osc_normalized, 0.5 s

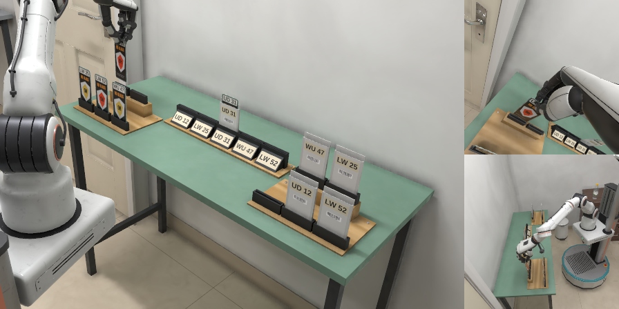R 803 291 249, 7 -3 -100, 95 -32 8, 0, tips 21 58 176, 32 75 177, 8 73 177, -14 60 81, -29 54 76. Base. Camera -580 -690 770, 81 32 -50, 39 -92 5

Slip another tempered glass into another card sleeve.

[-0.174, -0.334, 0.049, 0.000, 0.000, 0.000, 1.00, 0.000, 0.000, 0.000, 0.000, 0.000, 0.000, 0.000, 0.000, 0.000, 0.000, 0.000, 0.000, 0.000, 0.000, 0.000, 0.000, 0.000, 0.000]
